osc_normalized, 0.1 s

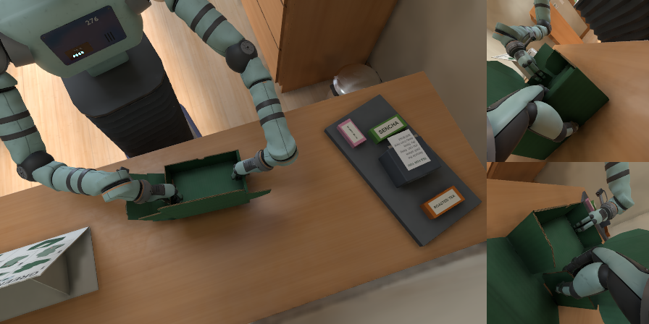R 528 -33 49, 20 -6 -98, 28 96 0, 4, tips 13 32 105, 19 49 105, 3 48 105. L 559 197 20, -3 -12 -99, 28 95 -12, 3, tips 11 -31 103, 18 -46 105, 3 -48 104. Base. Camera 842 67 983, -31 15 -94, 51 86 -3

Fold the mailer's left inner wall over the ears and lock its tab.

[-0.012, 0.004, 0.082, 0.000, 0.000, -0.007, 0.39, 0.000, -0.024, -0.003, -0.002, 0.028, 0.000, 0.000, 0.025, 0.000, 0.000, 0.000, 0.000, 0.000, 0.000, 0.000, 1.00, 0.000, 0.000, 0.000, 0.000, 0.000, 0.000, 0.000, 0.000, 0.000, 0.000, 0.000, 0.000]
